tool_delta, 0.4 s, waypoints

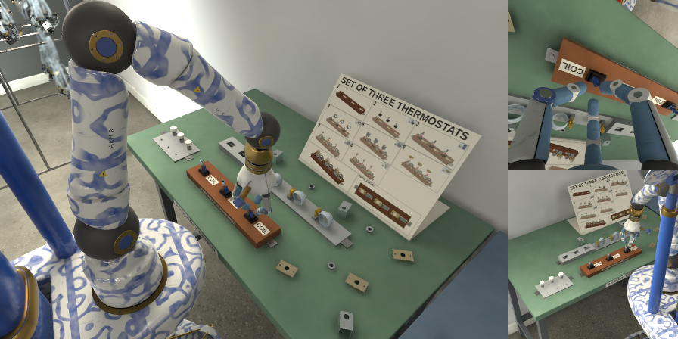R -11 627 598, -8 99 13, -55 -15 82, 23, tips 0 -20 146, 17 10 147, -17 10 147. Base. Camera 1559, -1 65 76, 100 2 0

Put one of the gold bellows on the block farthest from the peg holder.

R460470483508496559510t500495500i504502500m496503500 B500500500
